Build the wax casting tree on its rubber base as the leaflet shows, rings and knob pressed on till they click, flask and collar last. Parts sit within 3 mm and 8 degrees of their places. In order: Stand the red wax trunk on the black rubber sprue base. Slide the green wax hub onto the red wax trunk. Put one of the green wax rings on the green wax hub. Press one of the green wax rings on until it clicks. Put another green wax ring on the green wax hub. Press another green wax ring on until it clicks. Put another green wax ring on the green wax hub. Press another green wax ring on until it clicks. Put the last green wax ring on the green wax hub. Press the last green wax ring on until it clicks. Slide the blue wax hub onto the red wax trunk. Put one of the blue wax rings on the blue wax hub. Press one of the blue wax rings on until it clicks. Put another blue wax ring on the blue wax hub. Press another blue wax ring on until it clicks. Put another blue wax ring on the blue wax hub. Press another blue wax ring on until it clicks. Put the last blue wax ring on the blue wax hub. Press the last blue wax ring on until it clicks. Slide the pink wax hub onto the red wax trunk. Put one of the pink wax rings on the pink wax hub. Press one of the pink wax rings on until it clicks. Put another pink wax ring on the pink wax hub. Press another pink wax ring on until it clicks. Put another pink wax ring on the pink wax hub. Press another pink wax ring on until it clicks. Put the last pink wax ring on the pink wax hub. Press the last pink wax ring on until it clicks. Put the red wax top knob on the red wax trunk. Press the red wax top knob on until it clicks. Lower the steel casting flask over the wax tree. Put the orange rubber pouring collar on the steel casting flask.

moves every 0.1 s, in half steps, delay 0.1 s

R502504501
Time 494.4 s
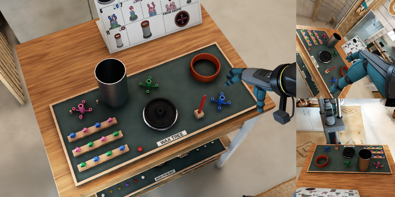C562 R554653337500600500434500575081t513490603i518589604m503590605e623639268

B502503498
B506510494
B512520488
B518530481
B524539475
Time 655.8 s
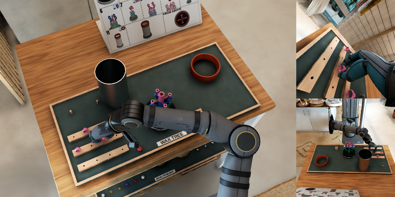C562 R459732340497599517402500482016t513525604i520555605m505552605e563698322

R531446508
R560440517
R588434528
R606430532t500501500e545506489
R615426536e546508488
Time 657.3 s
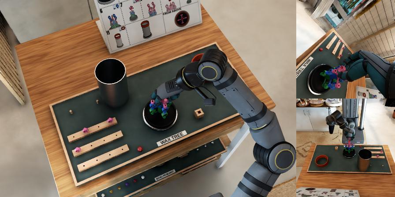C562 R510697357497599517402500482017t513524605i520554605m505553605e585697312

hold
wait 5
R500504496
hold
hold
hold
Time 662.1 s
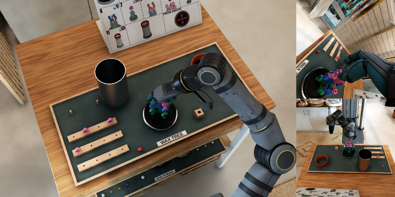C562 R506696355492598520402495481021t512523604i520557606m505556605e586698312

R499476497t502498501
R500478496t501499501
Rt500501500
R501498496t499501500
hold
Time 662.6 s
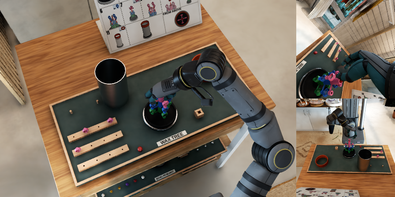C562 R505692356491598519402495481022t513522605i520557606m505556605e584696312

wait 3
R496494494
R487490491t500498500i500502500m500503500
R462500483
R437518474501500498500
R415538465e456500526
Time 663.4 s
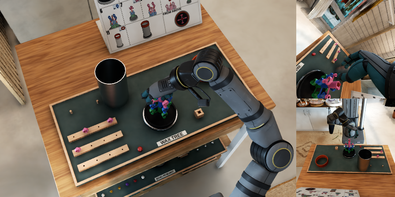C562 R502692354491598519402495481026t513520605i520559606m505559605e582694312

R400550459501500498500e451502528
R394556457e445504530
R393558456501500498500e440500528
R393558455e433498528
R391560456e428496526
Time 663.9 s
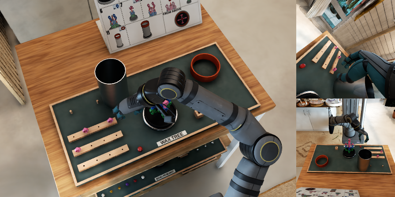C562 R480702347494598519402497481027t513520605i520559606m505559605e575693316

R391560456501500498500e420496523
R391558456e412496522
R392558456503502499500e409500520
R392558456
R396558458503502499500
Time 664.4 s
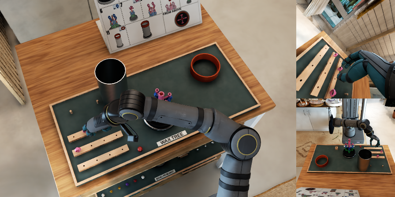C562 R457714338496598520402499482027t513520605i520559606m505559605e561691319

R404556461
R424548469
R447540475
R473524485
R490512492
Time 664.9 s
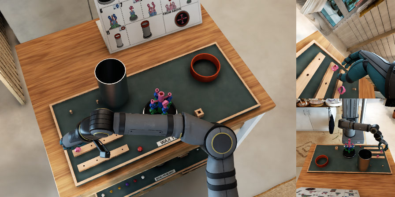C562 R439725331497598521402501482027t513520605i520559606m505559605e545690319

hold
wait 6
R504498500
hold
hold
hold
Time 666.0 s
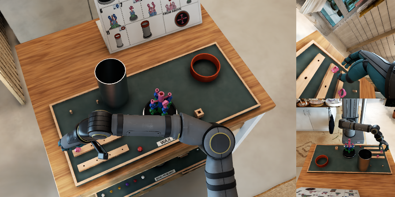C562 R438725331496598521402500482027t513520605i520559606m505559605e544690319

R506516496
R506530496500498500500
R506538496
R505532498t500504500i500496500m500497500
R505522498t500505500i500495500m500495500
Rt500504499i500498499m500499499
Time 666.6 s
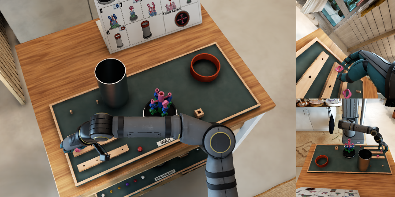C562 R439730331497598521402500481025t513520605i520558606m505559605e545692320

R503504497t501513496i499494498m500495498
Rt500502500i500498500m500499500
Rt501506499i499495500m500496500
Rt502514496i499490497m500494498
Rt503519493i498488496m500492497
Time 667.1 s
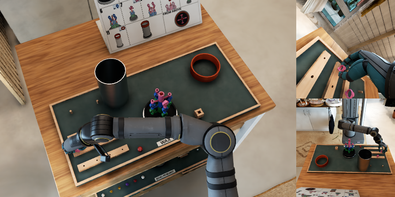C562 R439732331496598521402500482016t512526604i520555606m505554605e545692320

Rt502512496i499492497m500497498
Rt503507498i499492498m500500501
Rt503503500i499493499m500503502
Rt503501500i499494499m500503502
Rt502500500m500503501
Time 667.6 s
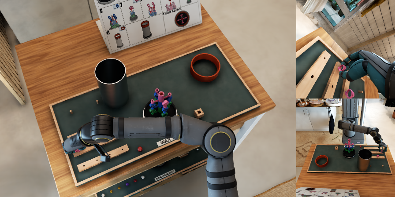C562 R439732331497598521402500482011t512528604i521555606m505549603e545692320

Ri499496499m500503501
Rt502501500
Rt501501500i499497499
Ri499498499m500501500
hold
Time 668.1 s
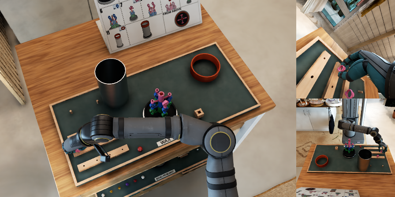C562 R439732331496598521402500482016t513525605i520554606m505553605e545692320

R503498499t500501500
R504484500e486518508
R508468501
R529456513i500499500m500501500
R553452529
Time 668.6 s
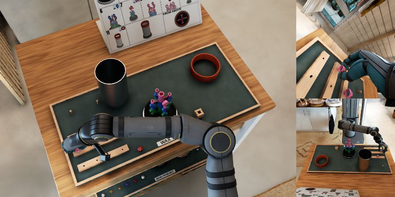C562 R439730331496598520402500482017t513524605i520554605m505553605e545692320

R580450548498498499500
R597448561
R604446568
R607446571500498500500e548522508
R610448570e540522507
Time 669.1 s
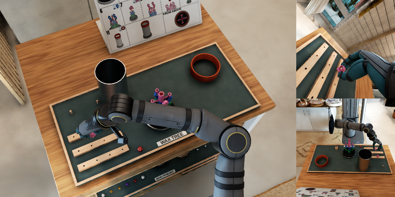C562 R454719341496598520402500481017t513524605i520554605m505554605e556692320

R610448570e532522506
R611448568498498499500
R611448568
R612450567499498497500
R612450565501498498500
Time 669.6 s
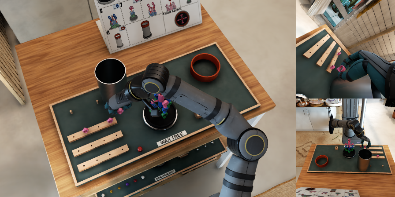C562 R476707356496598519402500479017t513524605i520554605m505554605e567694319

R613452558
R610458553
R594474540
R571488527
R540498513
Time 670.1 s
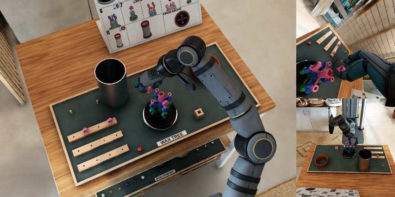C562 R499698369496598519402500478017t513524605i520554605m505554605e572693317

R520502503
hold
hold
hold
hold
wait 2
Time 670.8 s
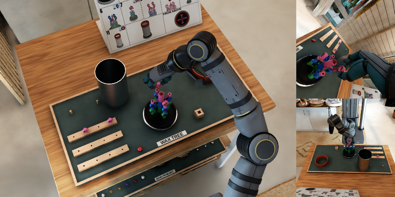C562 R504697372497598519402501478017t513524605i520554605m505554605e573693316

hold
R500504494
hold
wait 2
R500504494504498495500e472506517
R498504493508498490500
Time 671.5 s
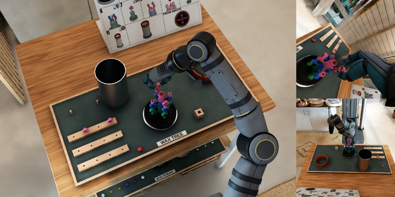C562 R504697372497598519402501478017t513524605i520554605m505554605e573693316

R497506492509498487500
R498508493511498487500
R498512493
R500512494
R502510494501500498500
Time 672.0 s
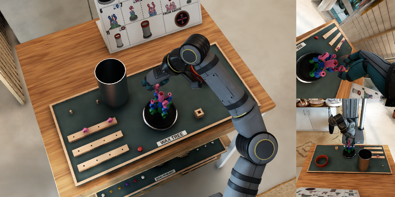C562 R503699371504597526403510477017t513524605i520554605m505554605e572692316

hold
hold
hold
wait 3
R501506496498500499500
R501508498497498497500
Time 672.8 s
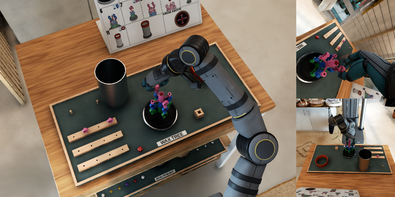C562 R503699371505597526403511477017t513524605i520554605m505554605e572692316

Rt500501500i500499500
Rt500499500i500501500
Rt500498500i500502500m500502500
Rt500497500i500503500m500503500
Ri500502500m500501500
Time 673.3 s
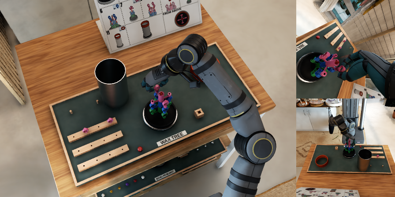C562 R503700371506597524404512476019t512523605i520555606m505555605e571692317

hold
hold
R504498495t500501500m500500501
R502484494499500502500
R500468494
R492468488498498510500
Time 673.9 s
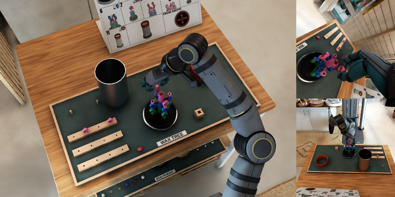C562 R503699371506597524404512476022t512522605i520557606m505556606e571692317

R484478485500498517500
R482494485499498519500
R485504488500498517500
R493514491
R500518494
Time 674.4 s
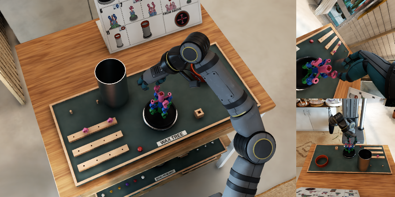C562 R499695369496597524403502475022t512522605i520557606m505556606e571692317

R504520495
R504522495t502499500
R503522497t505499500
R503518499t507499500
R503506499t509499501
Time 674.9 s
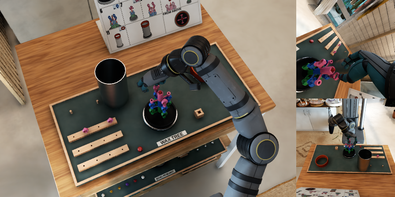C562 R499697369495597524403501474021t507523604i520557606m505556606e573693317

R501496498t510499501
R501484498t511499501
R500476496
R500480494t505500500
Rt498500500
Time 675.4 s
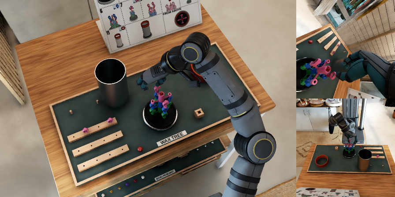C562 R499694369495597523403501474023t518521605i520557606m505556606e571692317

Rt495501500
hold
hold
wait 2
R500494494499504502500
R495488492501508503500i500499500m500499500
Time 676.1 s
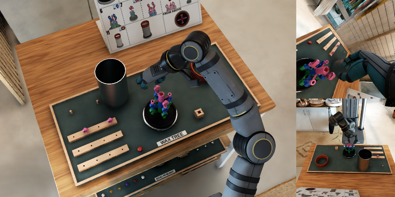C562 R499693369495597523403501474022t513522604i520557606m505556606e570691317

R483494489500518504500t500504499i500497499m500497499
R471510487502528505500t500501500i500498500m500499500
R463526484502538507500
R459532480502544507500e510502497
R457536479501546509500
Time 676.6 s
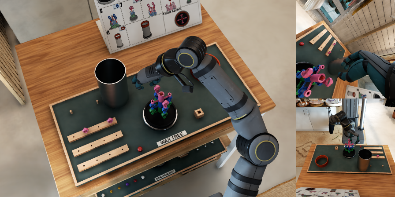C562 R494693368496597525401499489018t513524604i520555605m505555605e572690315

R457536479501546509500
R457538479501544509500
R459536480501544509500
R459538480503544510500
R460538480503546510500
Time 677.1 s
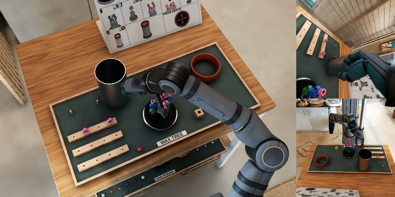C562 R485700364499597526403493522019t513523604i520555606m505555606e576686310

R459538480503546510500e465466484
R459536480501546509500
R459538480501546509500
R459538480501546509500
R460538480501544509500
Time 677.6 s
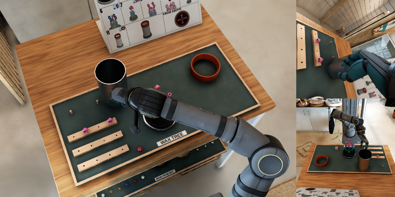C562 R475708361503596527416488553019t513523604i520555606m505555606e571677303

R462538481503544510500
R466540483503546510500
R469540481503546510500
R473542485501544509500
R479542488501542509500
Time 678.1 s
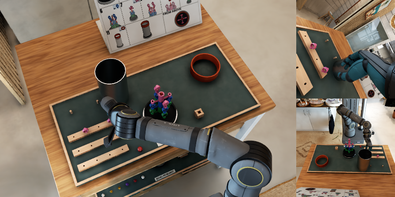C562 R467717358506596526439483578019t513523604i520555606m505555606e557668296

R488542491502534507500
R494536493502526505500
R502524494503514503500
hold
hold
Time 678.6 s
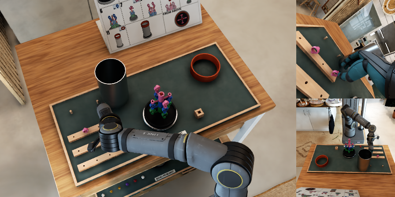C562 R463726356508596525460480589019t513523604i520555606m505555606e547668295

hold
R503498497
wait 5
R507498498
hold
R507496498
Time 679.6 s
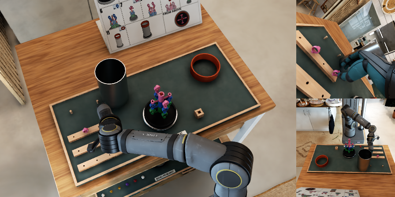C562 R463726356508596526460479590019t513523604i520555606m505555606e547668295

hold
hold
hold
R506514496
R506528496497500501500
R506536496
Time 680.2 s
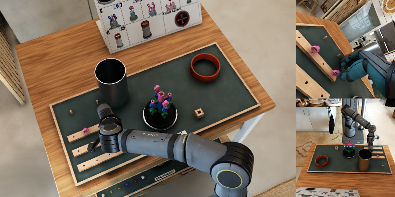C562 R463726356508596526461479590019t513523604i520555606m505555606e547668295

R503532497t500502500i500497500m500497500
R503520497t500504500i500494500m500494500
R503512497t500505500
Rt500504500i500495500m500495500
Rt500504500
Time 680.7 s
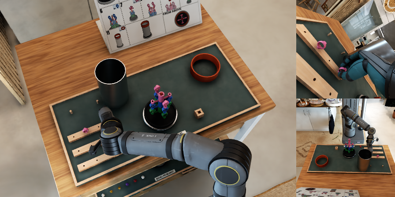C562 R463732356508597525461480590011t513526604i520550606m505550606e547669297

Rt500503499i499497499m500497499
Rt501511497i499494498m500494497
Rt500501499i500499499m500499499
Rt500504499i500497499m500498499
Rt500507497i499495498m500496498
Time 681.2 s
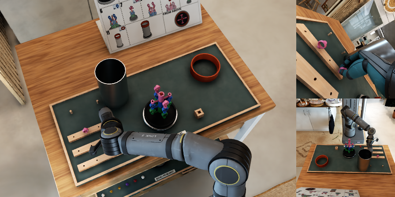C562 R463732356508597525461480590000t514533603i520545605m505545604e547669297

Rt501510496i499494498m500495497
Rm500495498
R505494498t501508497i499497499m499496498
R505480498
R511460498t501506498
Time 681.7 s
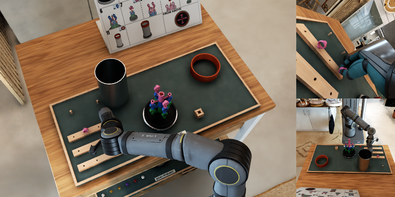C562 R463732356508597525461480590000t513534603i520544604m506545604e547669297

R532438500m500496498
R559422503i500498499e540488479
R584410505e558488471
R596406507e571496478
R602406507e576506491
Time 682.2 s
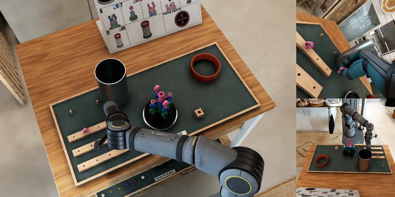C562 R470720357508597525460480590000t513534603i520544604m505545604e553665290

R603406510
R608412509
R606424509498498499500
R591450507
R571476504
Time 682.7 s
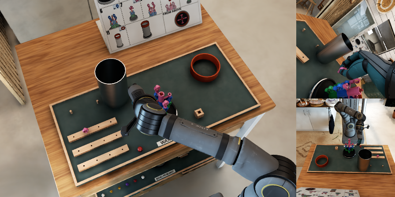C562 R491701360507596525460480589000t513534603i520544604m505545604e572668287

R542496501
hold
R508502497500500500500
hold
hold
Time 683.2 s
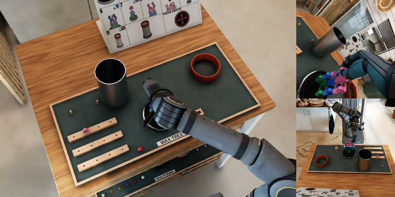C562 R500697361508597525460480589000t513534603i520544604m505545604e579671286

hold
hold
hold
R502504494
R502506494
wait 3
R502508494493502502500
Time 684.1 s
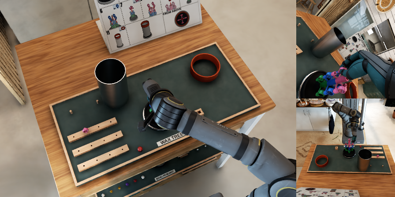C562 R500698361508597525460480589000t513534603i520544604m505545604e579671286

R502512494489504502500
R502516494489504502500e478500524
R503518497491502501500t502506498
R503518497495502502500
R501518496497502501500
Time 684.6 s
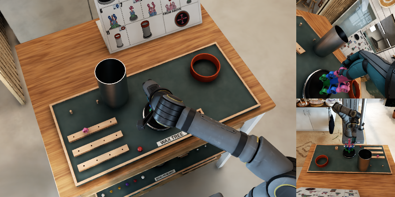C562 R500700361507598519462485591000t514534603i520544604m505545604e578671287

hold
R504508495
hold
hold
hold
hold
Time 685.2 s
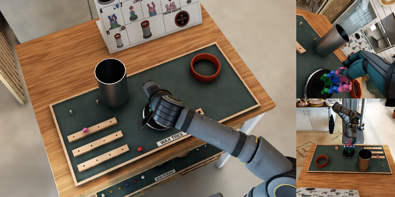C562 R499701361507598518462486592000t514534603i520544604m505545604e578671287

hold
Rt501505499
R504504495t500502500i500499500m500499500
R504502495t500499500i500501500m500501500
Rt500498500i500501500m500501500
